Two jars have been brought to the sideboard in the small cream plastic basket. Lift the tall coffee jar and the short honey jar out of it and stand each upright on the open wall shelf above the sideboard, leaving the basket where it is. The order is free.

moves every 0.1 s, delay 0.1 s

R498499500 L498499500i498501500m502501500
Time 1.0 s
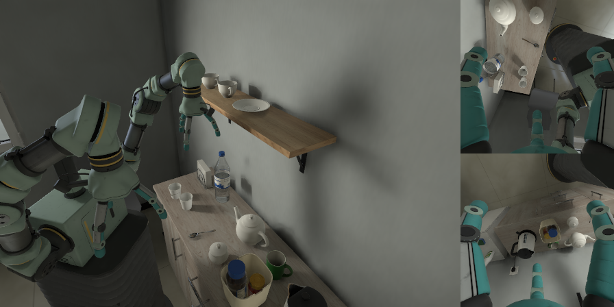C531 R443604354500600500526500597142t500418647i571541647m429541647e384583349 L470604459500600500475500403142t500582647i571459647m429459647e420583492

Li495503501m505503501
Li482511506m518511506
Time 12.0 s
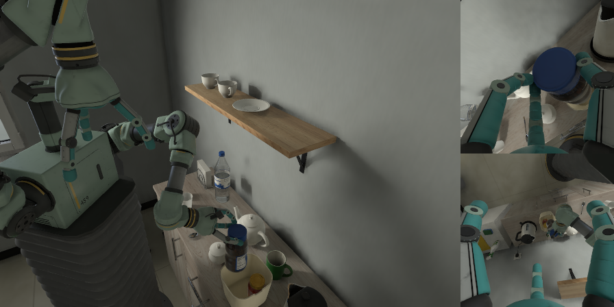C531 R443558354500600500526500597142t500418647i571541647m429541647e383537349 L503665409579553530529511405044t500567650i508490648m494492647e460589446

hold
hold
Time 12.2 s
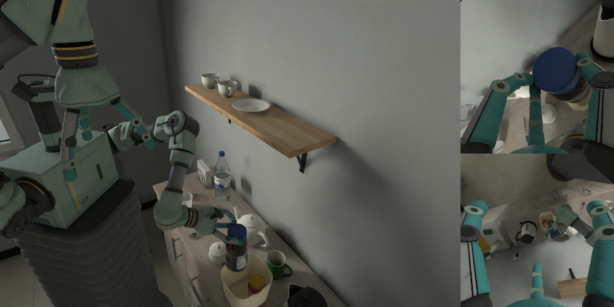C531 R443558354500600500525500597142t500418647i571541647m429541647e383537349 L503665409579553530529511405044t500567650i508490648m494492647e460589446

hold
L499486504499501499500
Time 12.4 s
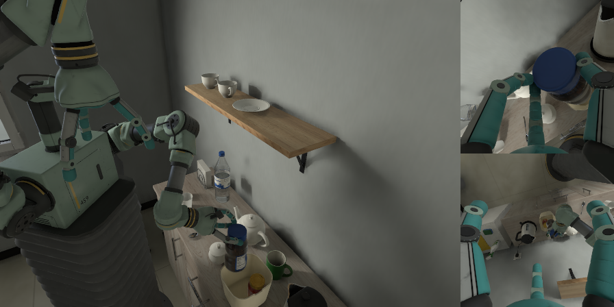C531 R443558354500600500525500597142t500418647i571541647m429541647e383537349 L503665409579553530529511405044t500567650i508490648m494492647e460589446

L500474507499502499500
L501457511499504499500
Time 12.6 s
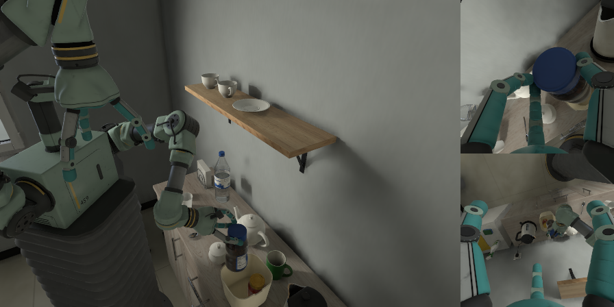C531 R443558354500600500525500597142t500418647i571541647m429541647e383537349 L503664409580553530529511405044t500567650i508490648m494492648e460588446

L502447514499505500500
L503438516499506500500
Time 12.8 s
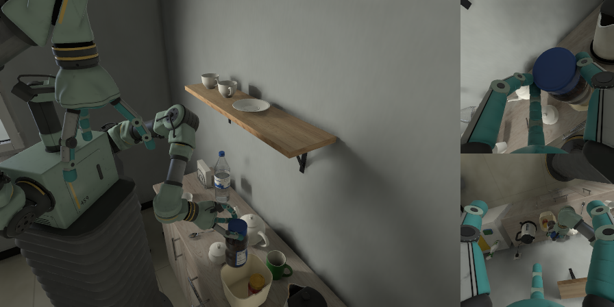C531 R443558354500600500525500597142t500418647i571541647m429541647e383537349 L503655411581552527526511404044t500567650i508490648m494492647e459579453

L503435516499507500500
L503434516499507500500
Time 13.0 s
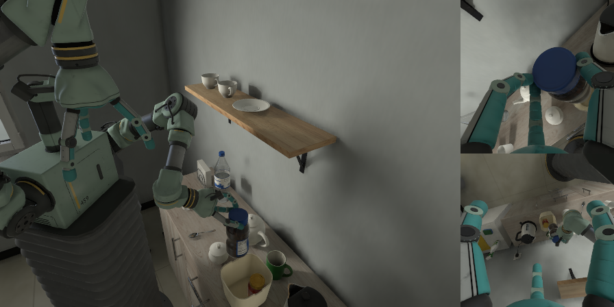C531 R443558354500600500525500597142t500418647i571541647m429541647e383537349 L504647413581553525523510403044t500567650i508490648m494492647e458575456

L503434516499507500500
L503434516499506499500
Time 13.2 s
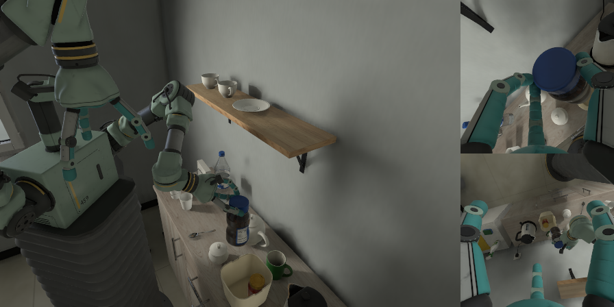C531 R443558354500600500525500597142t500418647i571541647m429541647e383537349 L505636416582553521518510402044t500567650i508490648m494492647e455568464

L503434516500507499500
L503434515500507499500
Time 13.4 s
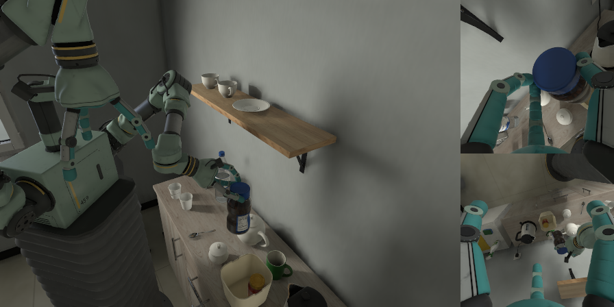C531 R443558354500600500525500597142t500418647i571541647m429541647e383537349 L506624419583553517514510402044t500567650i508490648m494492647e452562472

L503434516499507500500
L503434516499506500500
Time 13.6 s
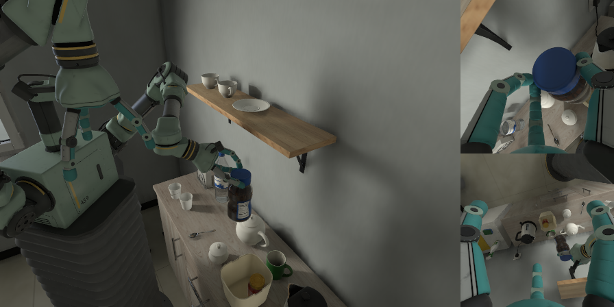C531 R443558354500600500525500597142t500418647i571541647m429541647e383537349 L507612421584553514510510401044t500567650i508490648m494492647e448556479

L503434516499506499500e485488532
L503434515499507499500
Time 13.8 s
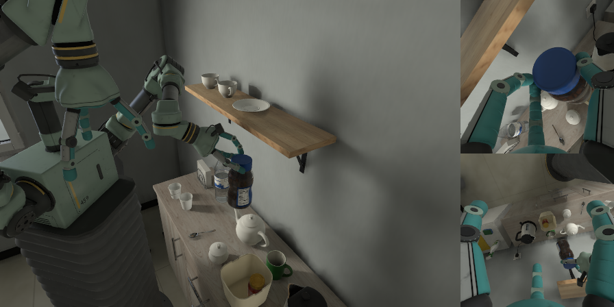C531 R443558354500600500525500597142t500418647i571541647m429541647e383537349 L507601424584553510506510401044t500567650i508490648m494492647e444553485

L503434516499507499500
L503434516499507500500
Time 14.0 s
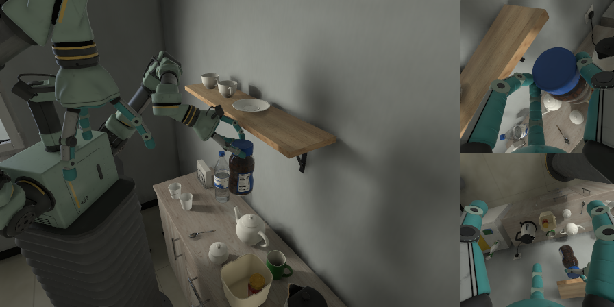C531 R443558354500600500525500597142t500418647i571541647m429541647e383537349 L509586427585553505500510400044t500567650i508490648m494492647e440550493

L502433515499507499500
L502434515499507499500
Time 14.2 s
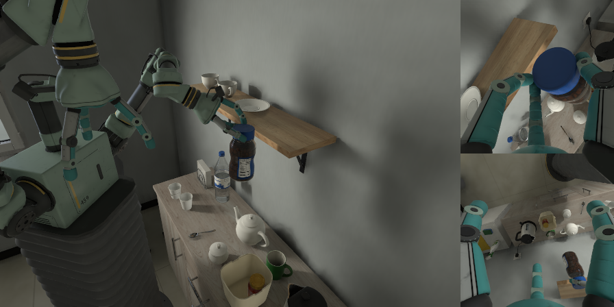C531 R443558354500600500525500597142t500418647i571541647m429541647e383537349 L509578429585553502497510401044t500567650i508490648m494492647e438549495

L504435516499507499500
L512440518499506499500
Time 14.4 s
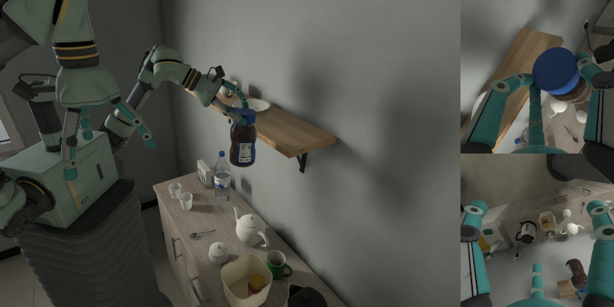C531 R443558354500600500525500597142t500418647i571541647m429541647e383537349 L510566432585553498492509401044t500567650i508490648m494492647e435547498

L521448519499505499500
L534465520500504500500
